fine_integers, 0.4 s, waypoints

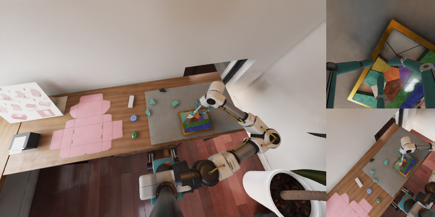R 459 -347 899, -5 12 -99, -100 1 5, 37, tips 0 -25 199, 22 13 199, -22 13 199. Base. Camera 175 -20 1725, 40 -6 -92, -17 -99 -1
45908,-34720,89922,-21729,21972,1862,3722,0,-2510,19889,2163,1259,19948,-2150,1256,19913,0,0,0

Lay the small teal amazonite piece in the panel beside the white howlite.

45926,-34718,91498,-21722,21969,1853,3745,0,-2435,19883,2136,1274,19940,-2133,1254,19906,7,-18,1
